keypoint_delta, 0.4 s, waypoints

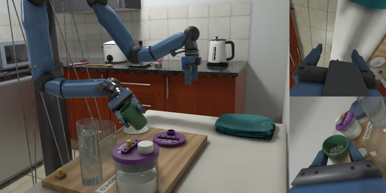R -49 288 874, 40 25 -88, -77 61 -17, 60. L 220 272 1353, 0 100 0, -44 0 -90, 94. Base. Camera 456, -1 25 97, 100 4 0

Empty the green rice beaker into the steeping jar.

R479490517486492491505501502 L500500500 B500500500
